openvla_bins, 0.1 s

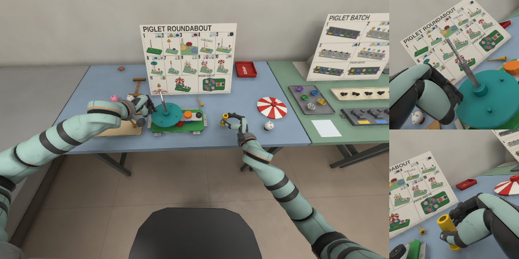R 130 -45 576, -72 -34 60, 63 -69 36, 15, tips 13 24 104, 20 51 106, 5 52 106. L -162 -75 549, 30 31 90, -11 95 -28, 0, tips 18 -37 68, 15 -40 105, 5 -37 62. Base. Head 1 46. Camera 518, 0 -54 -84

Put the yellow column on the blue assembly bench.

128 129 130 127 125 125 1 128 128 128 128 128 128 128 128 128 128 128 128 128 128 128 0 128 128 128 128 128 128 128 128 128 128 128 128 128 128
